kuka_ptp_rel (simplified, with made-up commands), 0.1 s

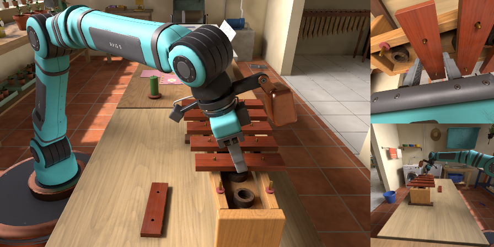R joints 46 24 67 15 73 -45, 724 -609 177, 37 -3 -93, 7 100 0, 43. Camera 582 -1049 506, 7 87 -48, 100 -8 0

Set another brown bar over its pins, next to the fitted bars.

PTP_REL {A1 0.00, A2 -0.03, A3 0.05, A4 -0.03, A5 -0.06, A6 0.08}
GRIP(62.3)
